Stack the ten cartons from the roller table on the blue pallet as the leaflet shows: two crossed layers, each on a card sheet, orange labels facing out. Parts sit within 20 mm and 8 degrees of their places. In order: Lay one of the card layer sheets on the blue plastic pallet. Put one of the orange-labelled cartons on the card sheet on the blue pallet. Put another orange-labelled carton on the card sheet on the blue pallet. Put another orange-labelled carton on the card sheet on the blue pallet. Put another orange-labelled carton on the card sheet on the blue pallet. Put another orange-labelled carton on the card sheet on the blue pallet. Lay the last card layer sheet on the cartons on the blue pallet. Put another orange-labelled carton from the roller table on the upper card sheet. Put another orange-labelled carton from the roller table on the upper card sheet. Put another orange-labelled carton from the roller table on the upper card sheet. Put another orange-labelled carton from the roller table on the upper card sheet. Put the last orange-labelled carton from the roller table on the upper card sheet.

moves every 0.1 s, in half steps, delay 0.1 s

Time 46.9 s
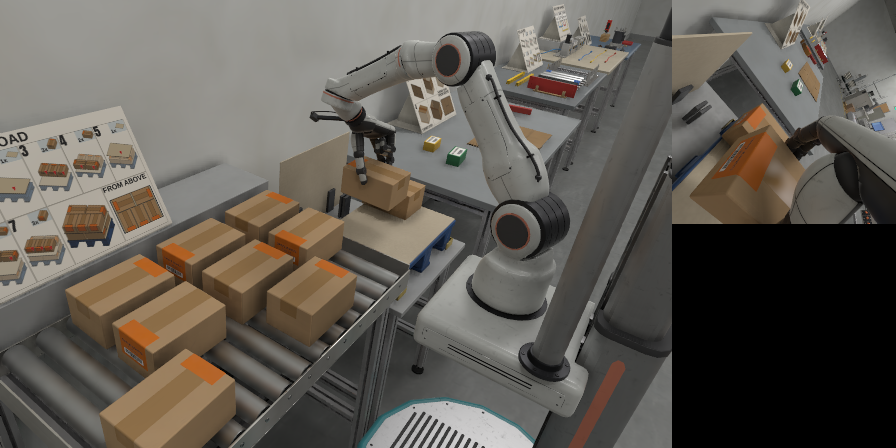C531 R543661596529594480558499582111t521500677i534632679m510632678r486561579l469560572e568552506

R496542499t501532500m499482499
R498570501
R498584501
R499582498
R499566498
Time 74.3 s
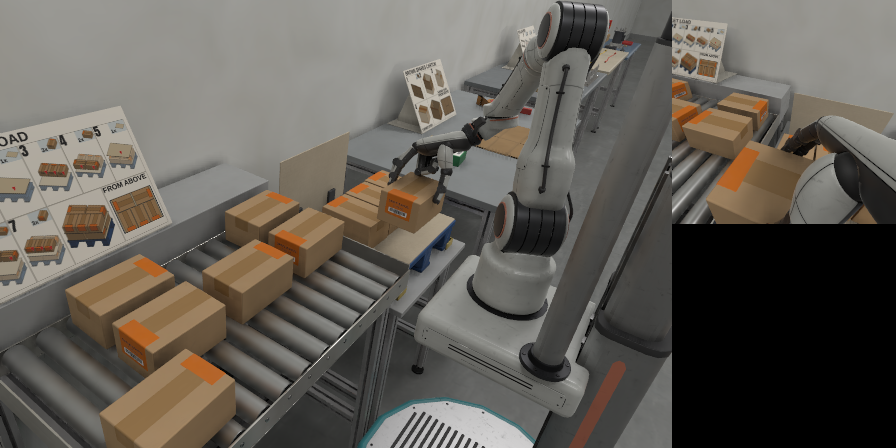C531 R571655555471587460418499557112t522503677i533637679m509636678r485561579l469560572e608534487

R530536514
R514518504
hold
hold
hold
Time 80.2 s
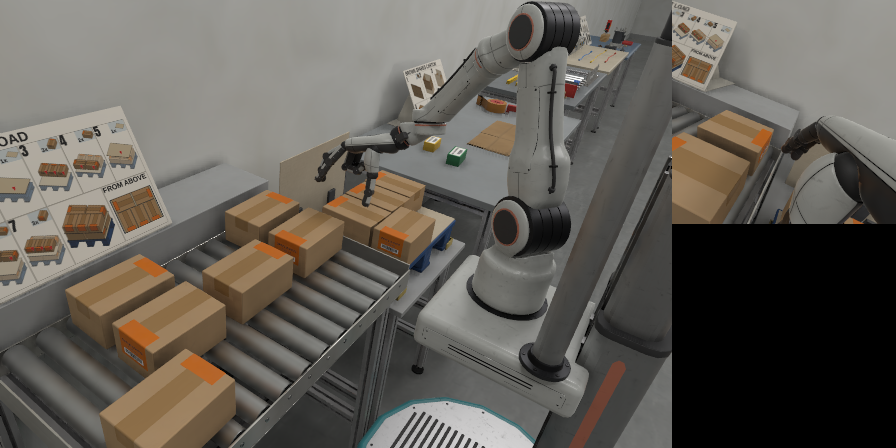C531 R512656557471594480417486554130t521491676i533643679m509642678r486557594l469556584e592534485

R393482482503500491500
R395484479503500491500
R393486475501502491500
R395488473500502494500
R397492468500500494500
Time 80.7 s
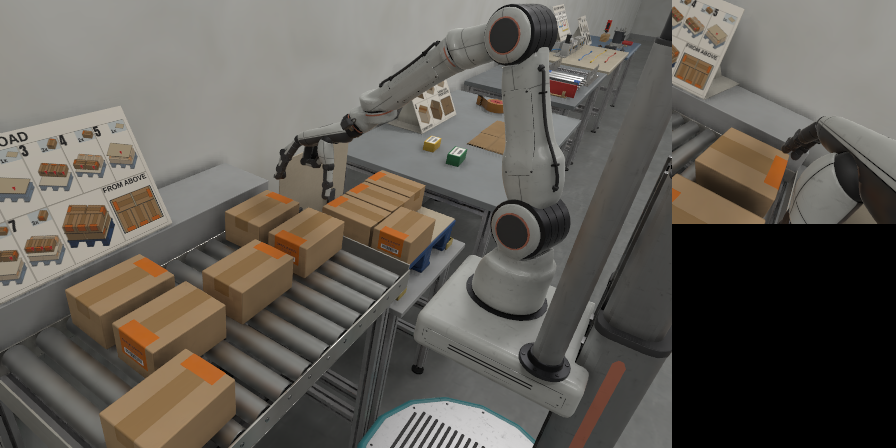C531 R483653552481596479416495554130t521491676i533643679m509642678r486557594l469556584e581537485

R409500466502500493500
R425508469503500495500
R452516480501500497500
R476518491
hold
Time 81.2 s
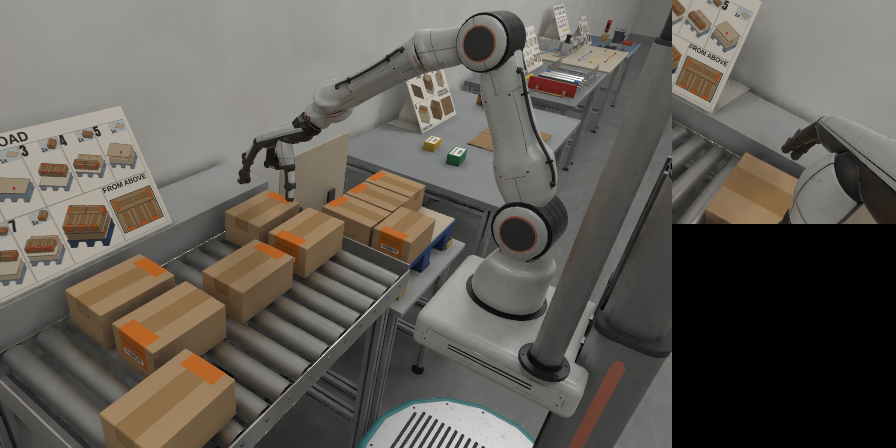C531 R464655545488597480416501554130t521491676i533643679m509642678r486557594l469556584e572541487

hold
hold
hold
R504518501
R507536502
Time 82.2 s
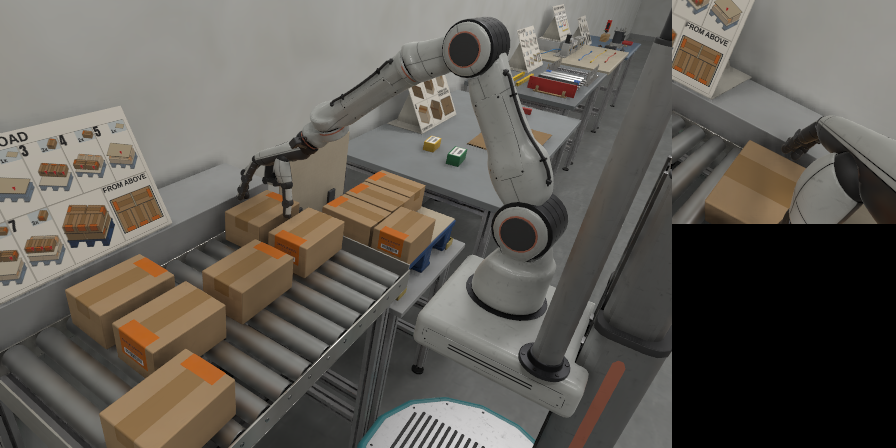C531 R465669545487597480416501555130t521491676i533643679m509642678r486557594l469556584e567545491

R502504499
hold
hold
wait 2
R501498497
hold
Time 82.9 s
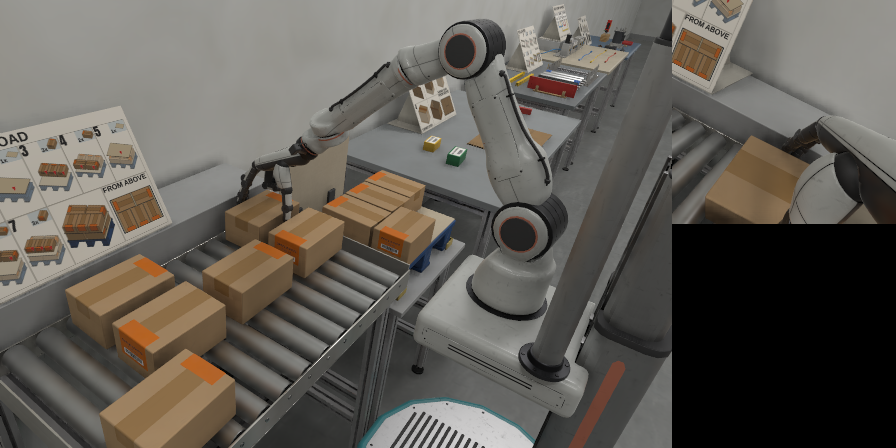C531 R465671545487597480416500555130t521491676i533643679m509642678r486557594l469556584e567545491

hold
hold
R502504499t500506500i500497499m500496499
R502510499
R502510499t500506500i501497499m500495500
R502506499t500506500i500502500m500500501
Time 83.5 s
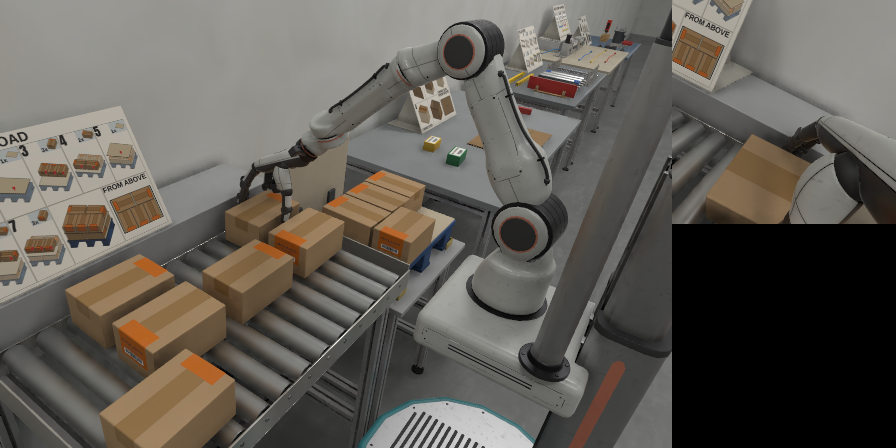C531 R464672545487597480416500555121t521497676i533640677m509639677r486557594l469556584e566545492

R502502499t500506500
Rt500506500
Rt500505501i500495501m500497500
Rt500518501i500488502m500490500r500501497l501500497
Rt501530500i500483502m499484500r500500496l501501496
Rt501535499i499483502m499483500r500500496
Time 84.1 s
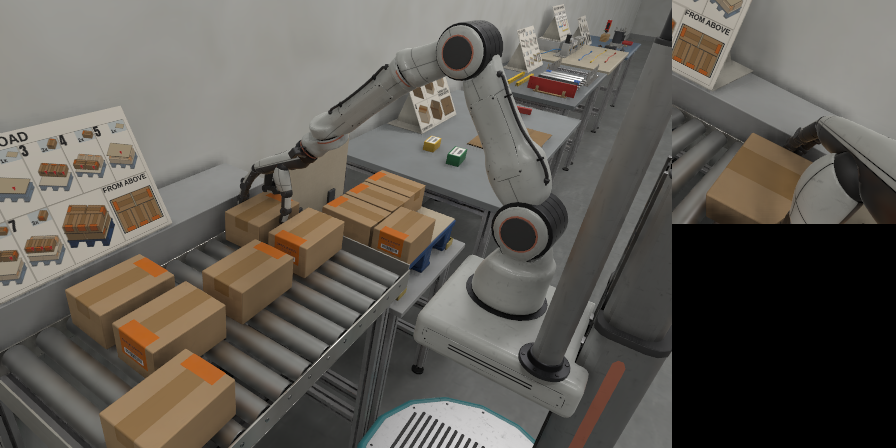C531 R465673545487597480416500555114t522503677i534638678m509638678r486557591l470556582e566546492

Rt501535499i499483502m499483500r500500496l501501496
Rt501535498m500483499r500500496
Rr500501496l501501497
R502494499r500501496l500501497
R502488499
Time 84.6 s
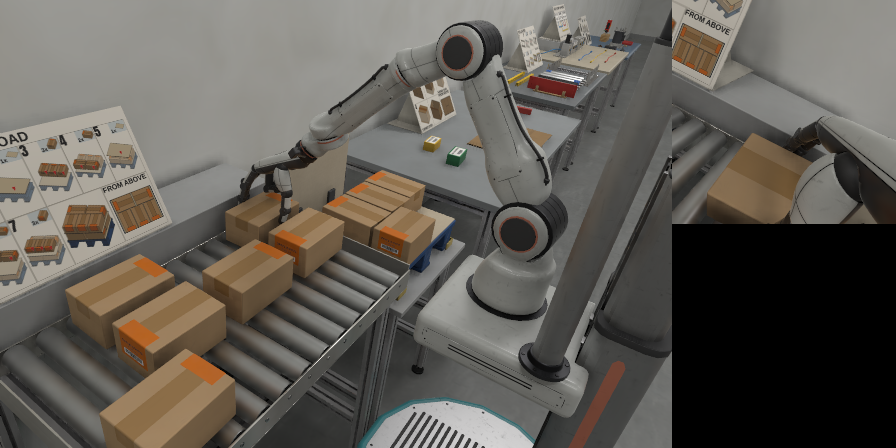C531 R465673545487597480416501555111t521505677i533637678m509637678r486558585l470558577e566546492

R502470499r499501496l500501497
R503448501
R507422502t502534498r499501497l500501497
R514406504
R530398509r500502498
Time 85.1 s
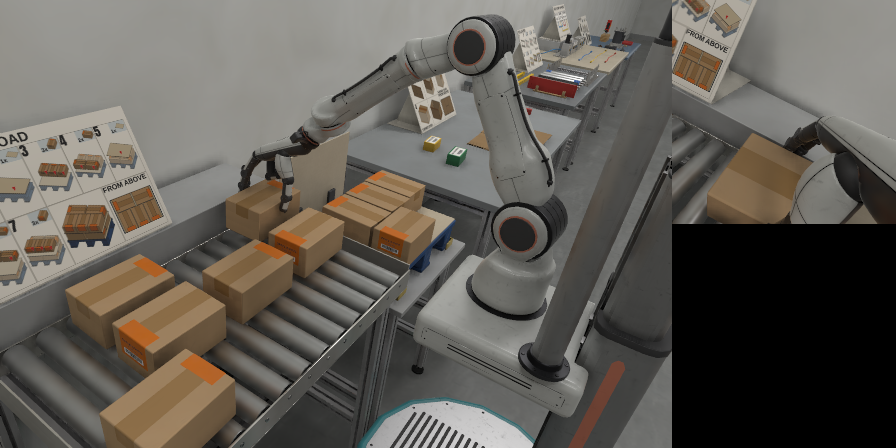C531 R466658545487597480417500555111t521505677i533637678m509637678r486559581l469559573e572541487

R547398516
R564408522
R576422528
R588436533
R598446536
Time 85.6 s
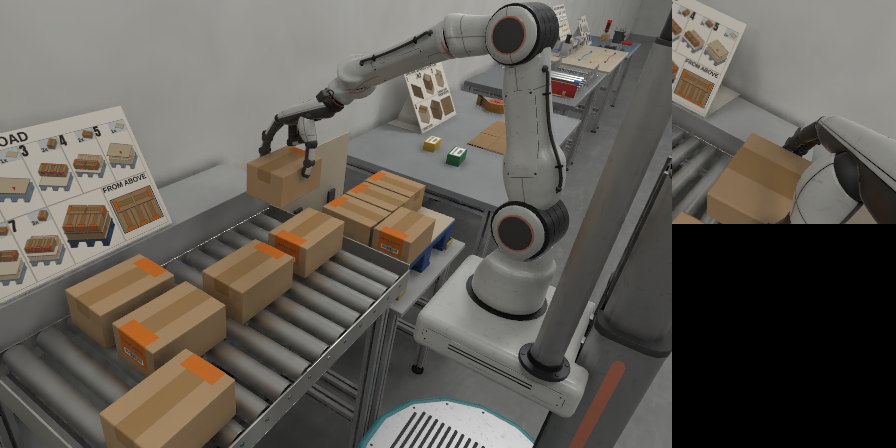C531 R483635552486597480417499555111t521505677i533637678m509637678r486560580l469559572e587534479

R602462537499500498500
R605472538
R606482537
R607486539
R609494539
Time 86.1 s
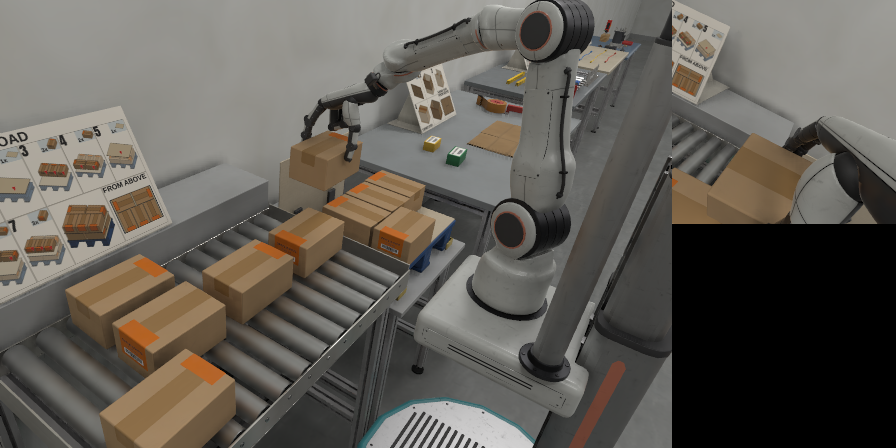C531 R510629562486597481417499556111t521505677i533637678m509637678r486560580l469559572e597531474

R607500539499500496500
R607506539499502496500
R607510539
R607514539
R606518537
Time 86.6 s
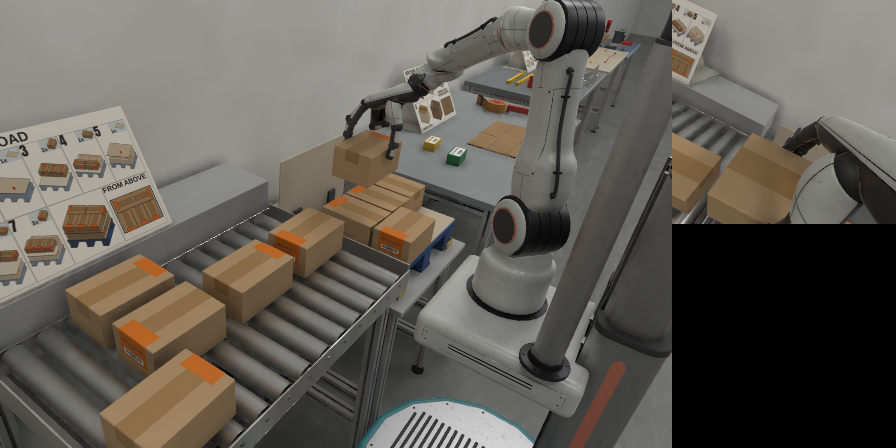C531 R539631573486597480417499556111t521505677i533637678m509637678r486560580l469559572e601531476

R606522537
R605524538t503534499r500501499
R603528539
R603532539
R600534537
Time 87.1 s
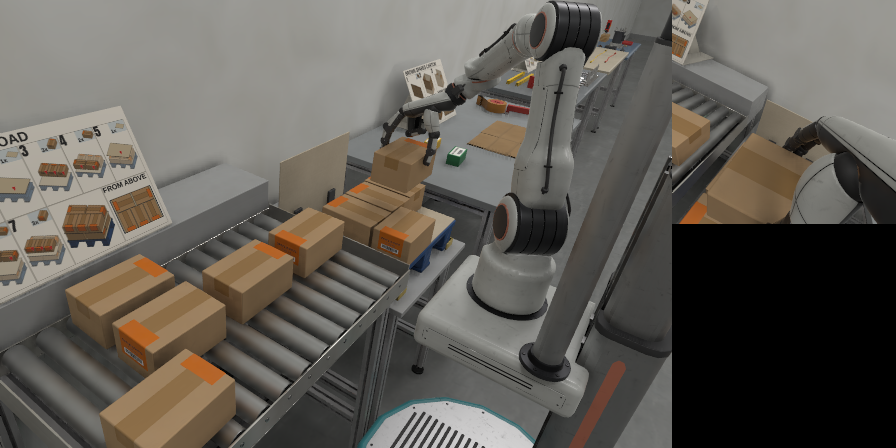C531 R567638583485597480417499556111t522504677i533637678m509637678r486561579l469559572e605534487

R600538535501502497500
R597544534
R593548533
R586554533
R574556529
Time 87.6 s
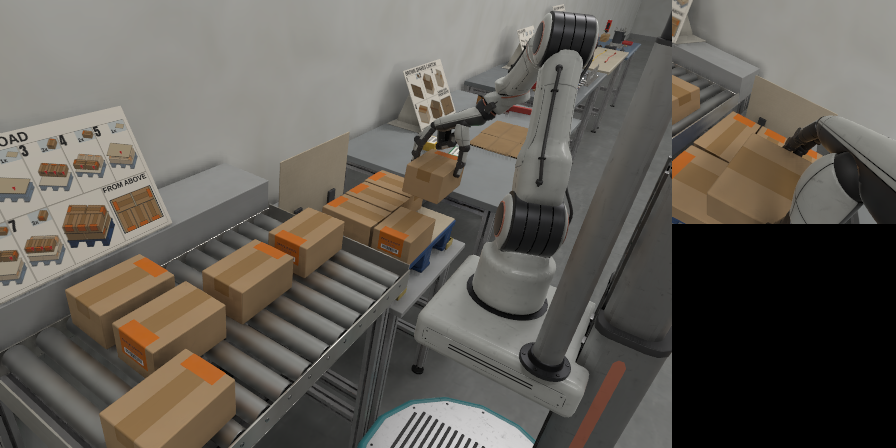C531 R593651593485597480418499557111t522504677i533637678m509637678r486561579l469559572e614540501

R552548519
R530534509
R511516503
R502502499501500497500
hold
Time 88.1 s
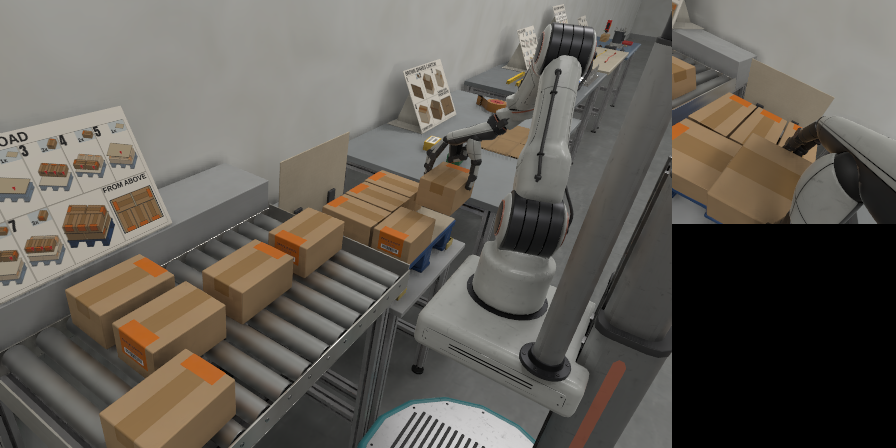C531 R601660596486597480418500557112t522504677i533637678m509637678r486561579l469559572e617545507

hold
hold
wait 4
R499518496
R499542496
R499570498
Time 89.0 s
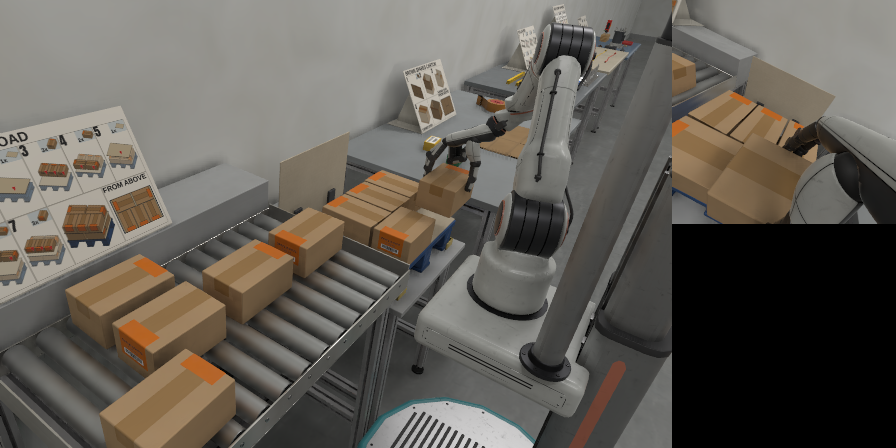C531 R601665595486597480418500557112t522504677i533637678m509637678r486561579l469559572e618546509

R500582500
R499580498
R499568498
R500548500
R500530500t501534498m500483500
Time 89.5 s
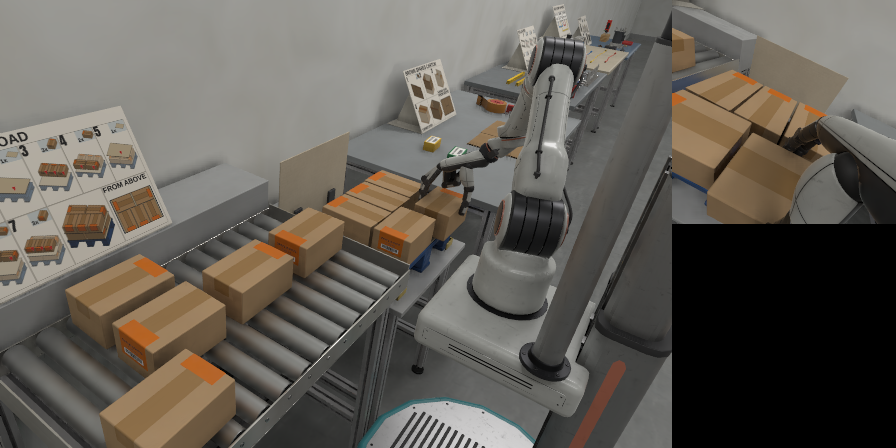C531 R600685595486597480418500557112t522504677i533637678m509637678r486561579l469559572e620554519

R500512500
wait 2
R499504496t500517500i499492501m500491500
Rt499500500i499500500m500499500
R499502496t500499500i500501500m500501500
R501500496t500499500i500501500m500502500
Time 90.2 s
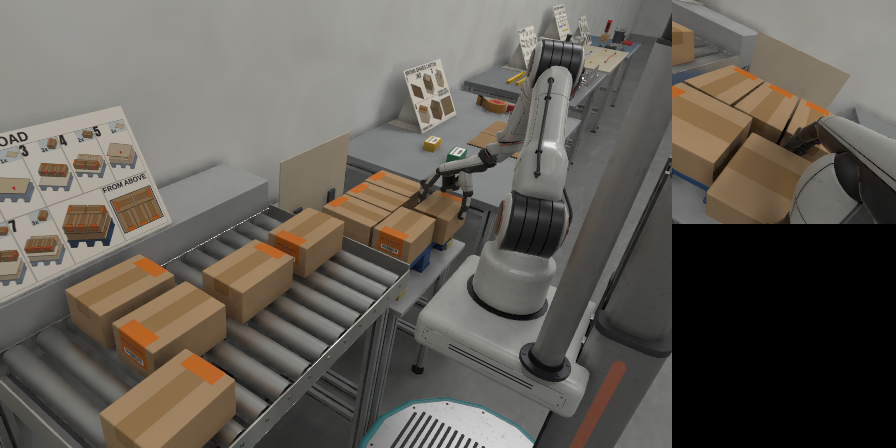C531 R600687596486597481418500557115t522502677i534638678m510638678r486561579l469559572e620555519

R503496495504500505500t500500501i500502500m500502500
R503492495508500512500t500499500i500502500m500502500
R504484494513500521500t500490500i500504500m500508500r500498505l501498504
R508476491517500526500t500488499i500504500m499508500l500498505
R510474491520500529500t499490499i500502500m499504500r500498510l501498508
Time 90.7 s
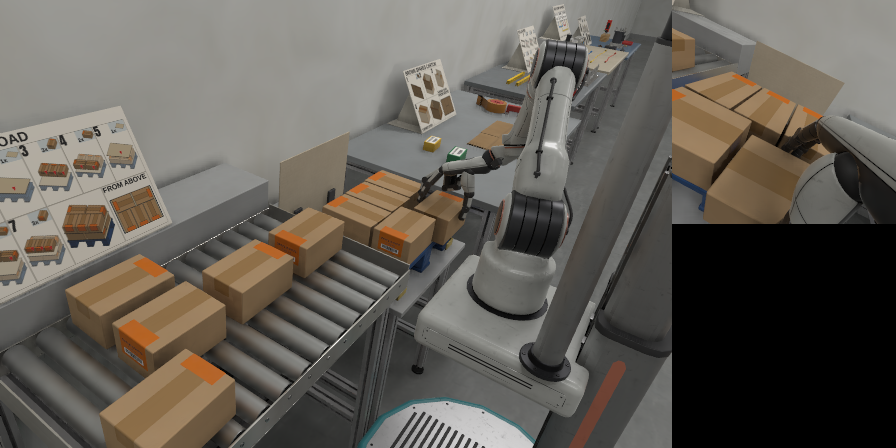C531 R601684595476596488419487557128t522494677i534644678m510645678r486559582l469558574e624554518

R508474493520500531500i500502500m499499500r500498507l501498506
R500480500515500527500i500501500m500497500r500500505l500500504
R489484506511500520500i500499500r500500503l500500502
R476490512506498513500r500500503l500500503
R470494518505498509500
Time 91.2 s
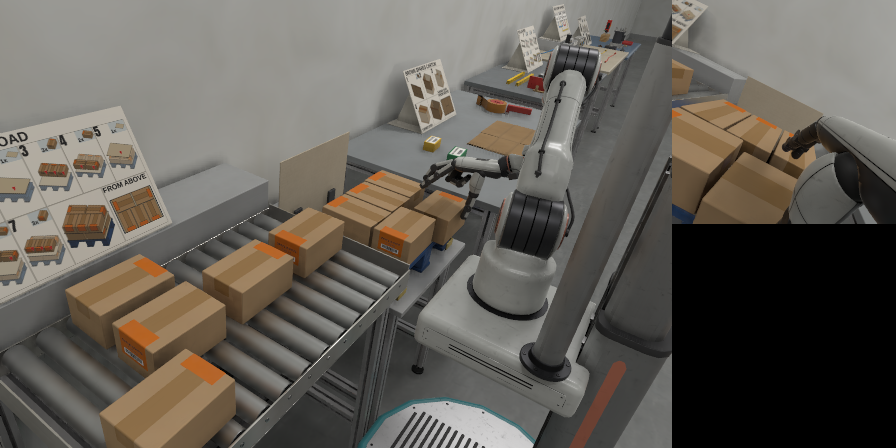C531 R600678596455589502425461553136t521487676i534645678m509645678r486558591l469556582e629557519

R469496520504500507500t500503501r500499502
R473494515t500504501
R487478504
R501460496t500505502
R512452490501500502500t500504501
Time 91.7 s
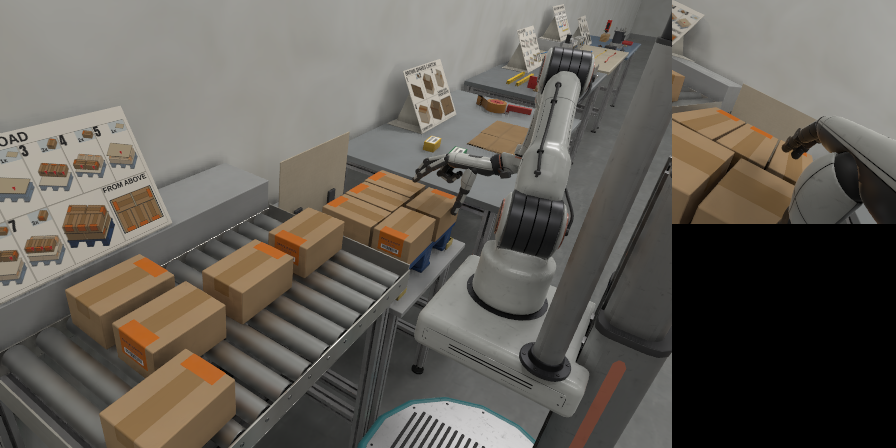C531 R594675600452588504426457551136t521487676i534644678m509645678r486557594l469556584e627556518

R512456490501500502500
R506476494t500499500
hold
hold
R497498499
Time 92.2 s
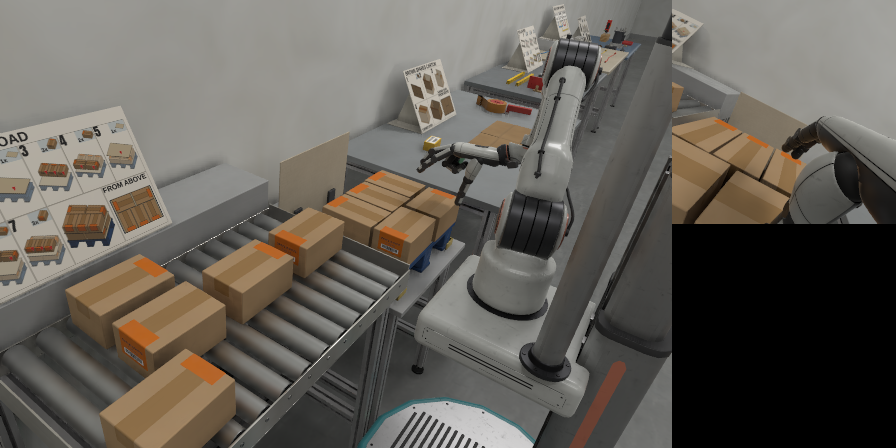C531 R596668599451587504426456551135t521489676i534644678m509645678r486557594l469556584e627553515

R497494499t500502500i500497500m500497500
R490482503499500498500t500508500i500491500m500492500
R480468509501500496500t500511500i500488500m500488500
R461456521499502492500i500488500m500488500
R443454533498502488500i500488500m500488500
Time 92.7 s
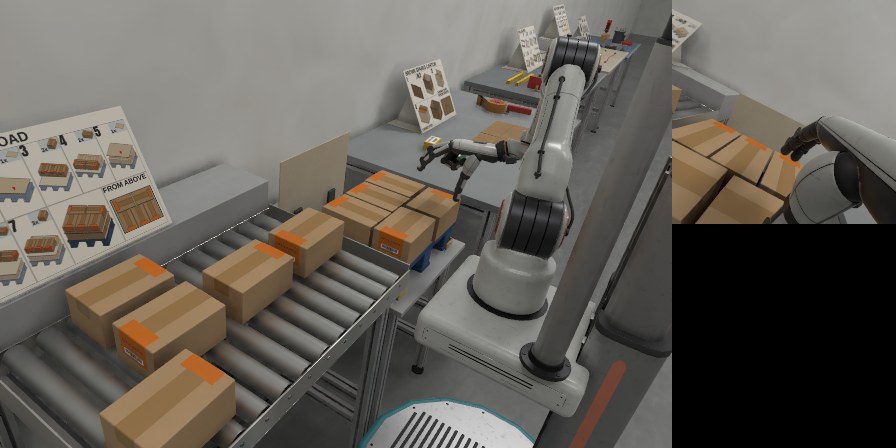C531 R593663601453588504425458552114t521498679i534633678m509635678r486557594l469556584e623550513

R426458545499502484500t500503498i500488500m500488500
R417466550499504484500t500509500i500488500m500488500
R410468552499504484500t500513500i500488500m500488500
R411472551501504483500t500513500i500488500m500488500
R409474550501504485500t500511500i500488500m500488500
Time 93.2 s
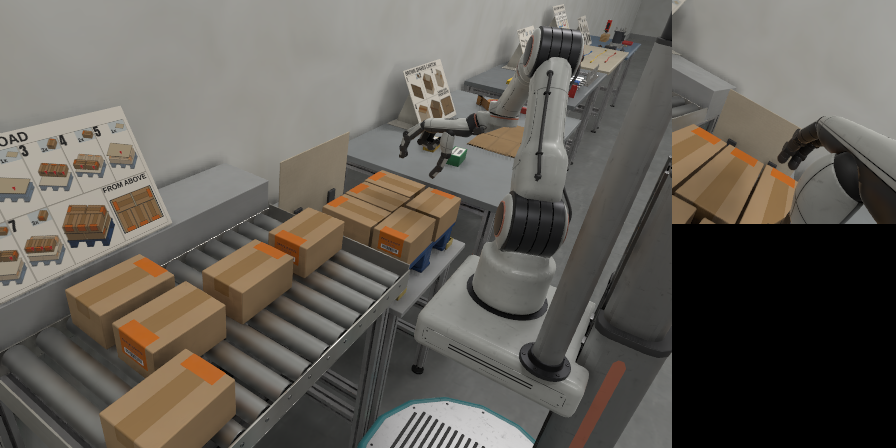C531 R573654614467594502421471554083t521510677i534614678m509616678r486557594l469556584e610547512

R406474547501502485500t500511500i500488500m500488500
R405474543501502485500t500511500i500488500m500488500
R403476539502502487500t500510500i500494500m500488500
R401476538503502489500t500510500i500495500m500495500
R402476534503502489500t500511500i500496500m500496500
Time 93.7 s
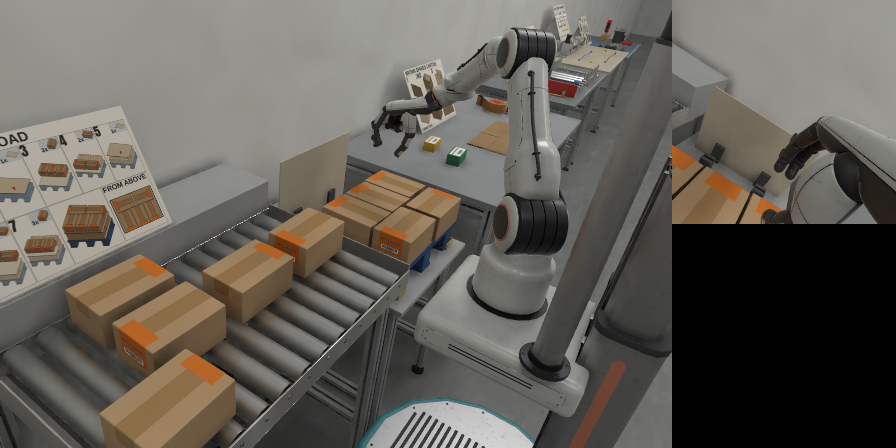C531 R548649627481598501419484556049t521527677i534598678m509596678r486557594l469556584e598551517

R400476530501502489500t500510500
R399478526501502489500t500506499i500495499m500495499r500500499
R400482522501502491500t500501500i500499500m500499500r499500500
R403484518503500491500t500502500i500499500m500499500
R410490514503500491500t501511498i499496499m500496498r500501498l501500498
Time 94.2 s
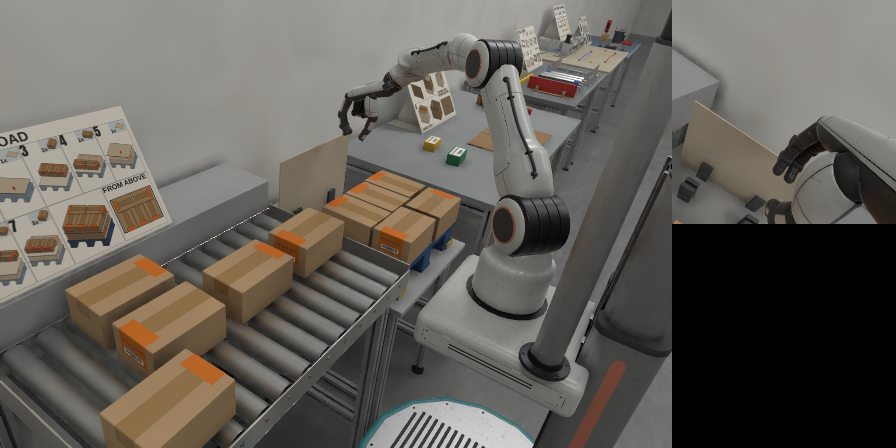C531 R521644635492600499418494557034t522537676i534593678m509593678r486557593l469556584e584561523

R413494511502500493500t500502500i500501500m500501500r500500501l501500501
R420502507501500496500r500500501
R428508504501500496500
R448518502501500496500
R469522502
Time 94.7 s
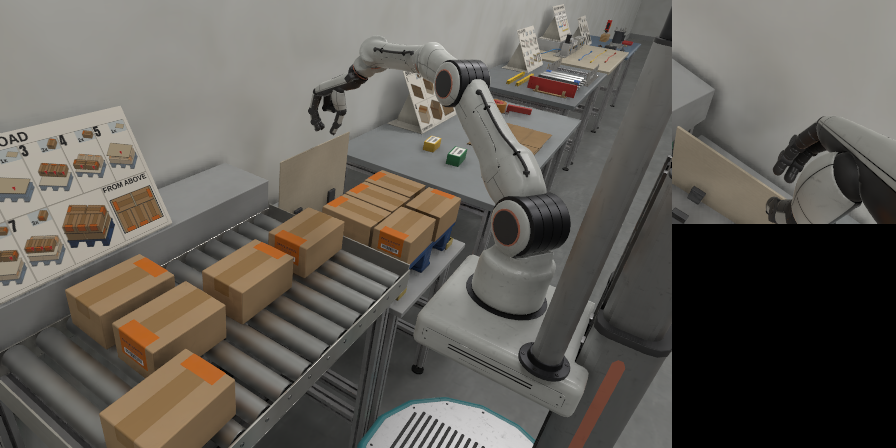C531 R499645637499600499417500556033t522540676i534593678m509594678r486557594l470556585e573574529

R490514501502500499500
R497502499
hold
hold
hold
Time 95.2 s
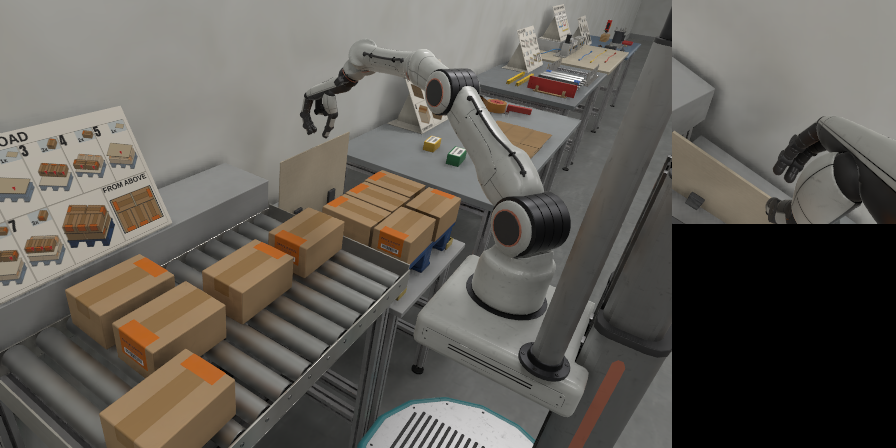C531 R497647638500600500417500556033t522539676i534594678m509594678r486557594l470556585e572576530

hold
R504498499
hold
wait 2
R501516497
R503536497502502499500
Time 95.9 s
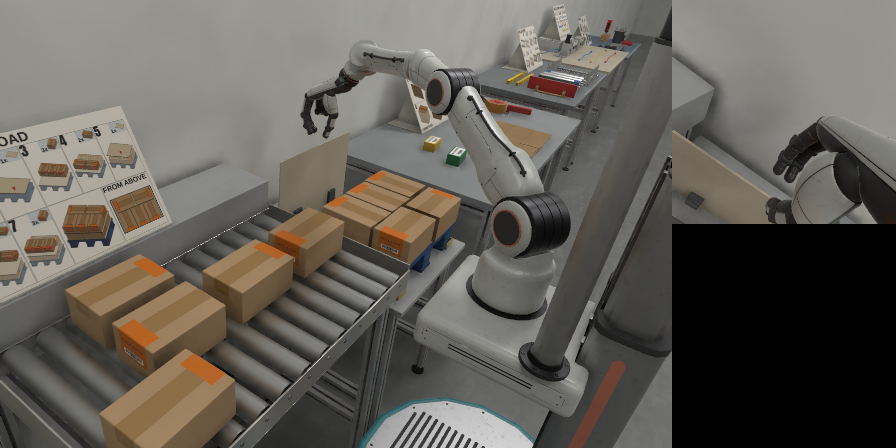C531 R497649638500600500417500556033t522539676i534594678m509594678r486557594l470556585e572576530

R503552497
R501552496
R501548497501500502500
R501536497
R501516497
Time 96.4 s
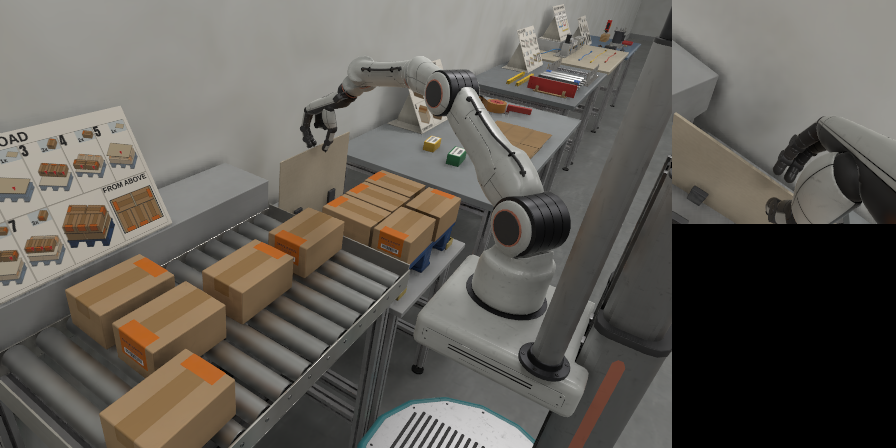C531 R498661638500600500418500557033t522539676i534594678m509594678r486557594l470556585e571577530

R499502498
hold
hold
R501498497t500502500i500498500m500498500
Rt500504500i500495500m500495500
R501498497t500504500
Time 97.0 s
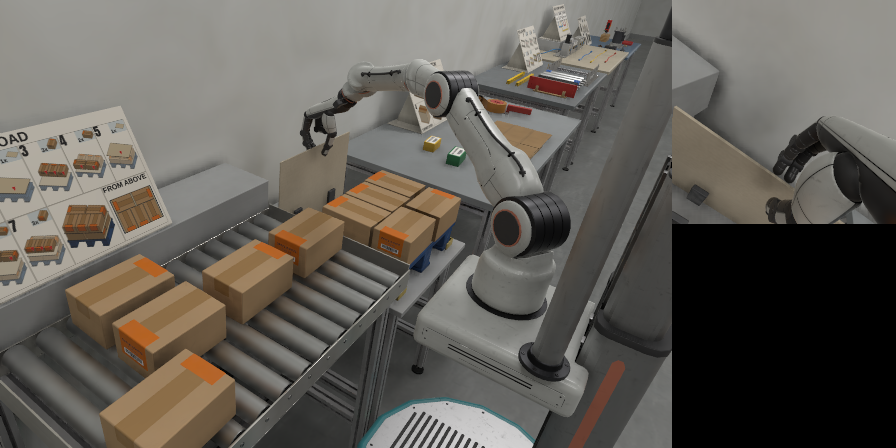C531 R498663638500600500418500557029t522541676i534592678m509592678r486557594l470556585e571577530

Rt500504500i500495500m500495500
Rt500503500i500495500m500495500
Rt500503500i500495500m500495500
Rt500504500i500495500m500495500
Ri500495500m500495500
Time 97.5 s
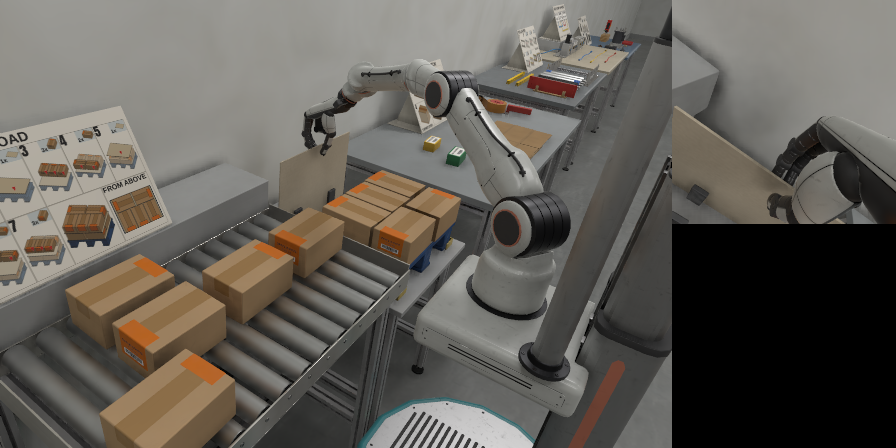C531 R498663638500600500418500557016t522547676i534584678m509584678r486557594l470556585e571577530

Rt499504500i500495500m500495500
Rt499504500i500495500m500495500
Rt500504500i500495500m500495500
Rt500504500i500494500m500495500
Rt500504500m500499500
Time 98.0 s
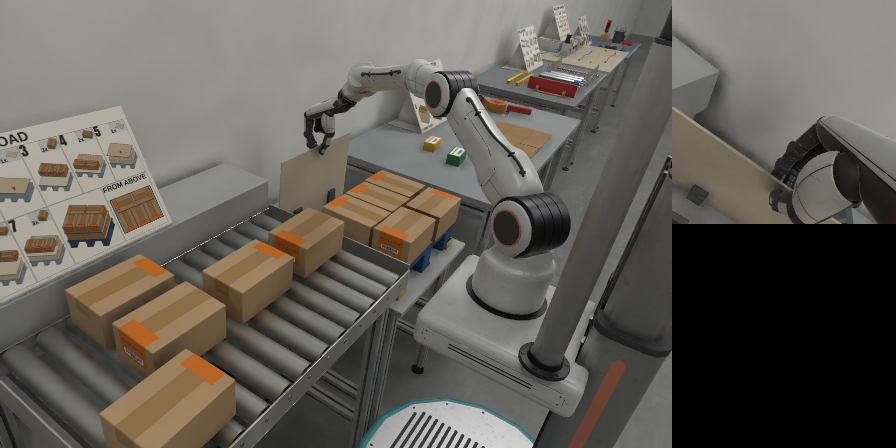C531 R497663638500600500418499557003t521553676i534577679m509577678r486557594l470556585e571577530

Rt500504500i500500499
Rt501505498i499495498m500496498r500500499l500500499
Rt502517494i497489496m499490495r500501496l500500497
Rt503527489i496483494m499484492r500500496l501500496
Rt503530488i495483493m498484492r500500496l501501496
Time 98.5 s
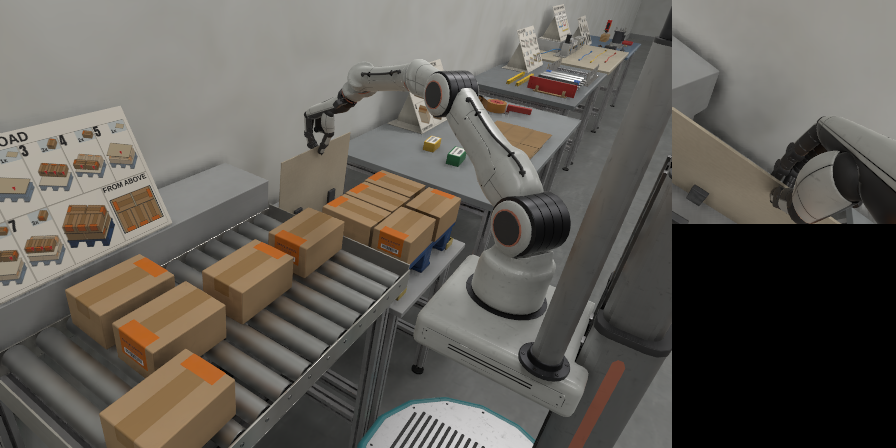C531 R497663638500600500418499557000t521555676i534575678m509575678r486557591l470556582e571577531

Ri496483493r500500496l501501496
Rr500500496
Rm500485492r500501496l500501497
R501494497t504530487r500501496l500501497
R501486497
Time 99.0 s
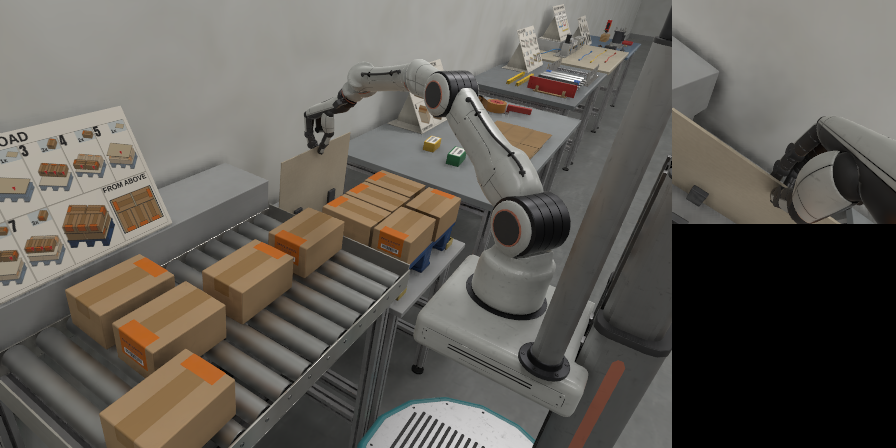C531 R497663638500600500418499557000t522555676i535574678m509574678r486558585l470558577e571577530

R503468495r500501496l500501497
R503444497
R503412497i494483493r499501497l500501497
R503394497
R506390492501500502500r499502498
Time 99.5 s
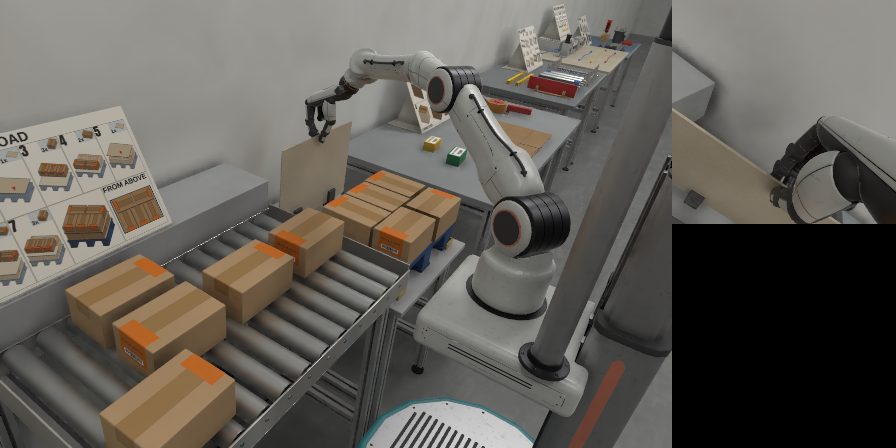C531 R498647638499600501418499557000t522555676i534574678m510574678r486559580l469559573e572573529

R513394488503500503500
R532412475504500507500
R547438464506500511500
R561452455508500512500
R573458447508500512500
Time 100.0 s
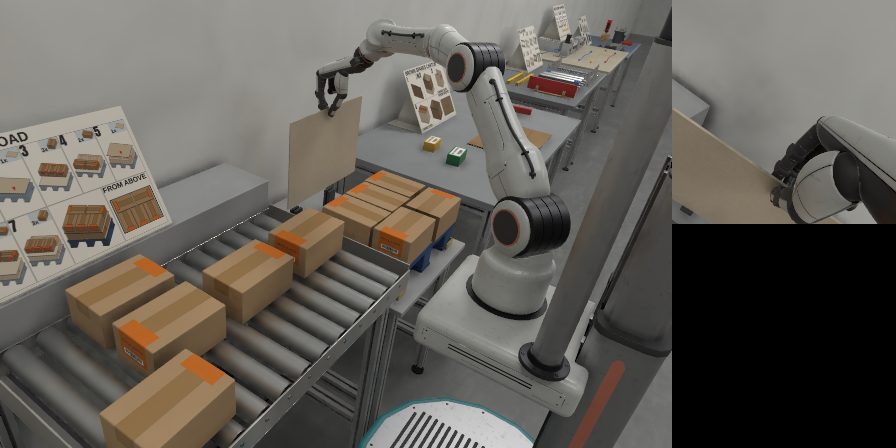C531 R507626632491599507419489557000t521556676i533574679m510575678r485560579l469559572e582554516

R584460440508498512500
R589460438508498512500
R589460436506500513500
R591460435506500513500
R591464435506498513500
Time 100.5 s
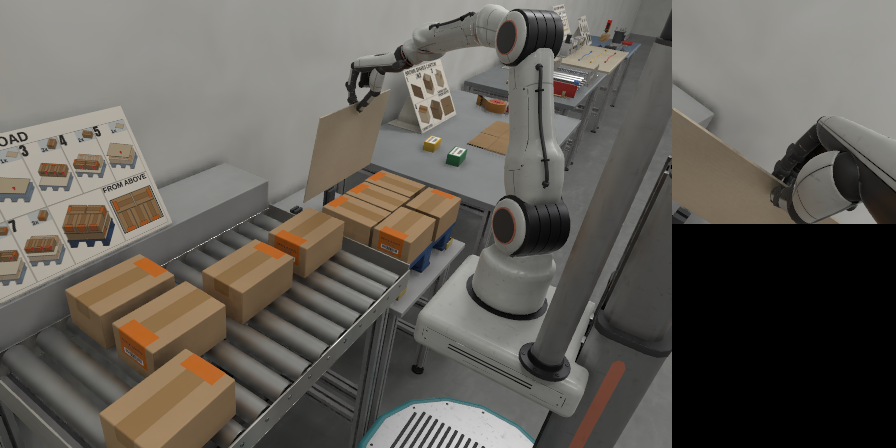C531 R530615616478596517421473556000t521556676i533574679m510575678r485560579l469559572e597536492

R593472435507498515500
R594484432509498516500
R596500432510498518500
R593516435511498520500
R590526440511498522500
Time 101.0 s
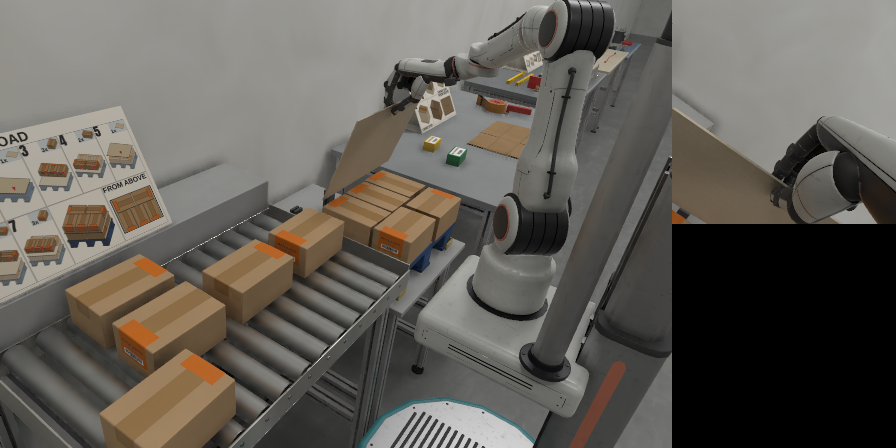C531 R554611598462588528428453551000t521556676i533574679m510575678r485560579l469559572e605530471

R581528445511498520500
R561522460509498514500
R536514476505496509500
R515510489
hold
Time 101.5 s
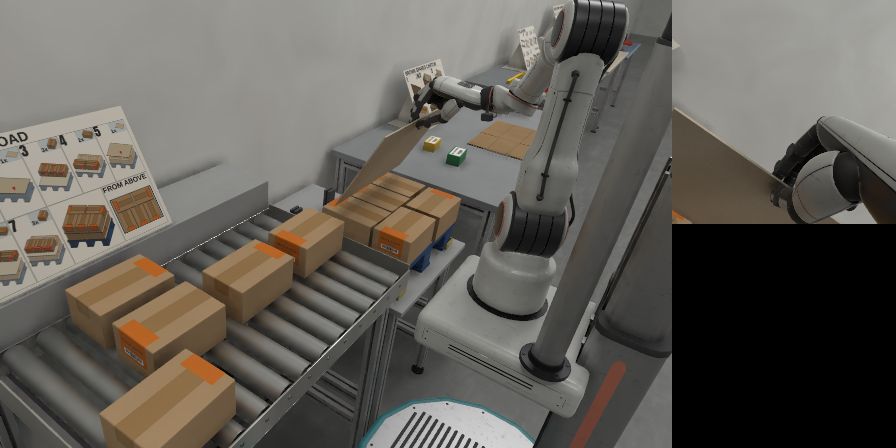C531 R568615589451580535434440546000t521556676i533575679m510575678r485560579l469559572e607530468

R498500501
hold
hold
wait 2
R497500499
hold
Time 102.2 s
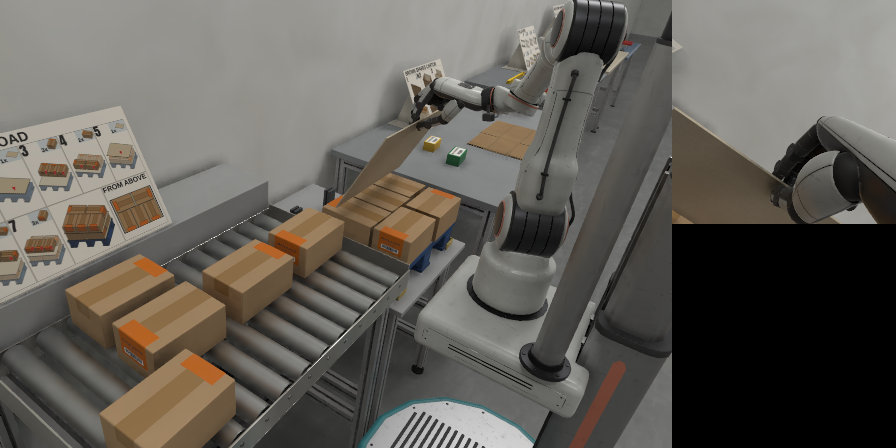C531 R568616589452581534434441546000t521556676i533575679m510575678r485560579l469559572e607530469

hold
hold
R510514493504502507500
R524536484508504512500
R541560472512504517500
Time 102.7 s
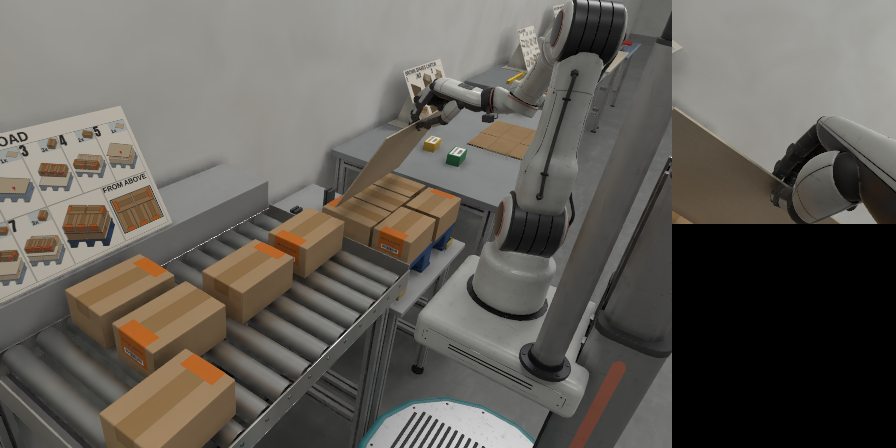C531 R569618588450579536436438545000t521556676i533575679m510575678r485560579l469559572e607530470

R554576464515504520500
R562586459515502520500
R564588457513500521500
R559588460511498520500
R550584465511498520500
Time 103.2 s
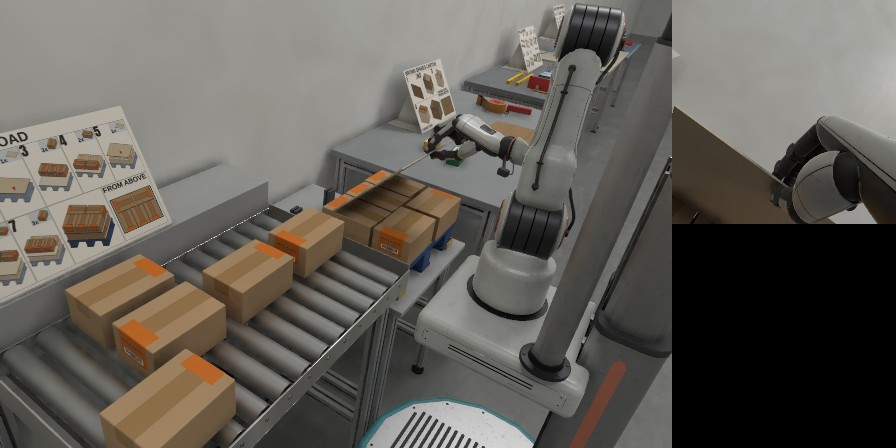C531 R584637578438562548451422537000t522556676i533574679m510575678r485560579l469559572e621537492

R543586470510498518500
R540590473509498516500
R534592476509498514500
R529596480507498510500
R522596484504498507500
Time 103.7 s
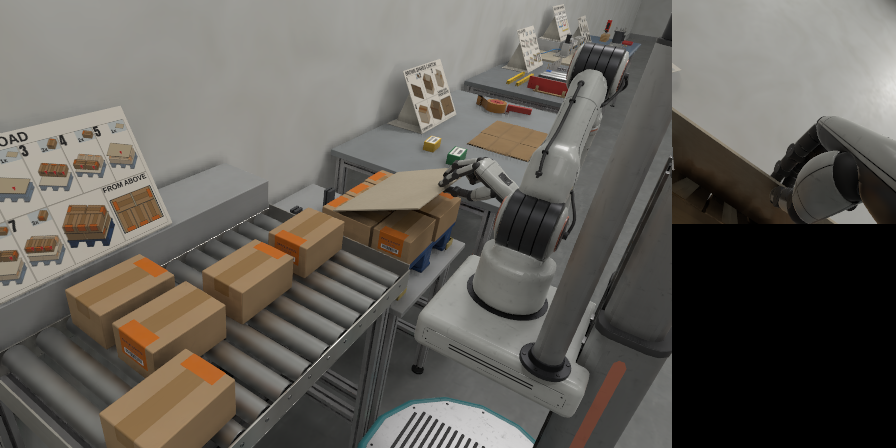C531 R595660571429545553464411528000t521555676i533574678m509574677r485560579l469559572e644562515

R515582489502500506500i497484493m498487493r500501500
R508566493501500502500
R504552494500500500500
R503538497t502532487i495486494m499488494
R501520497
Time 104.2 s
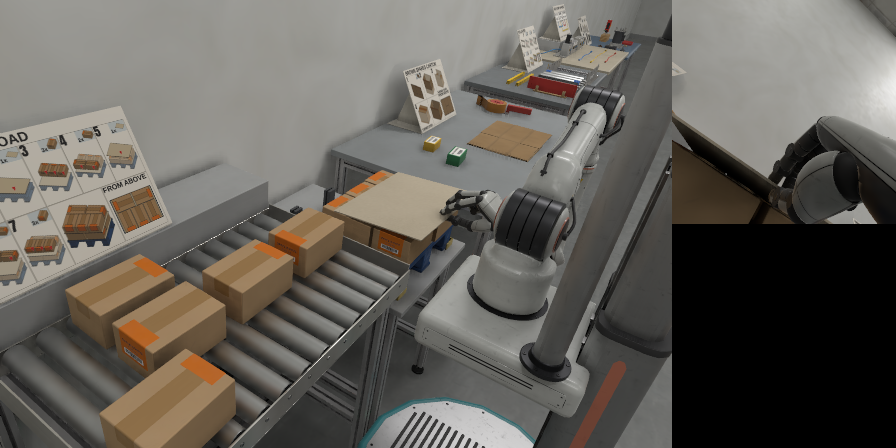C531 R598679569426539555470408525000t522552677i535573678m508573677r486561580l469559572e654581524

hold
hold
R500496500495498491500t502530488i497487494m499489495
R502494499489498485500t501514496i499494498m500495498
R503492497484498476500t501500500i500501500m501500500
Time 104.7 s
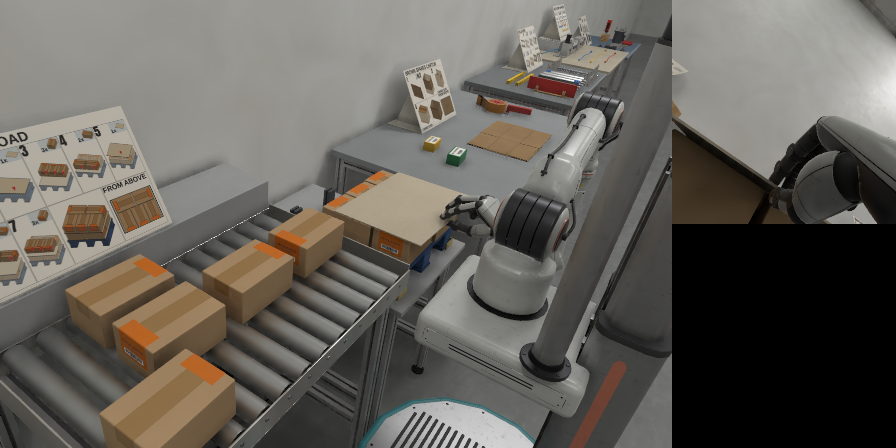C531 R598680569427542554467409526001t521552677i533573678m508574677r486561580l469559572e653578522

R503490495480496471500t500500499m500501500
R497486499479496467500t500501499i500502500m500502500
R491482505478496465500t500501499i500502500m499502500
R480474511476498466500t500501499i500504500m500504500
R473470515477500467500t500497499i502518502m500512500r500499502l501498505
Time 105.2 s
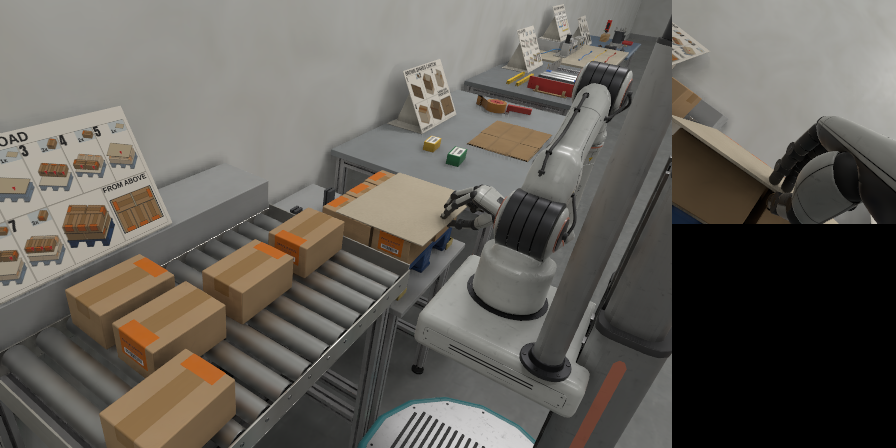C531 R598678569440568542444427539011t522545678i533576678m508577677r486561580l469559572e641556511

R468470519480500469500t500491499i500518500m500516500r500497509l500498504
R467472521482500470500t500483499i500522499m500523500r500498506l501497508
R465480522486500477500t500477498i499515498m500518500r500499504l500499505
R463488522491500484500t500475498i500515500m500516501r500500503l501500504
R464494524495502491500t500478498i500514500m500514501l501500502
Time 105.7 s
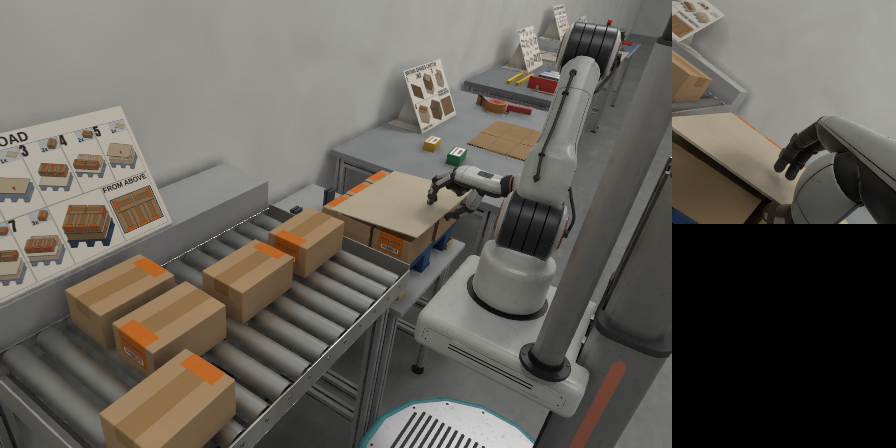C531 R590673573459587527428451550058t521524676i533603678m509604677r486558587l469556580e622541500

R466498524496502495500t500478498i500516500m500516500r500500503l501500502
R465500522496500495500t500481499i500517500m500517500r500500503l500500502
R465500522498500494500t501483500i500517500m500517500r500500503l500500502
R469498520499500496500t502483500i500516500m500517500r500500503
R474498517499500496500t500486500i500515501m500517500r500499502l501499501
